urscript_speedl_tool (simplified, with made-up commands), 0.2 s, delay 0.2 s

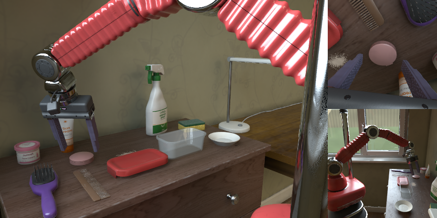R -251 298 778, 5 93 36, -99 1 11, 89. Camera 349, 0 23 97, 100 1 0

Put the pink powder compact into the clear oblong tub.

speedl(in_tool([0.000, 0.000, 0.000, 0.03, -0.02, 0.11]), a=5)
rq_move(75)
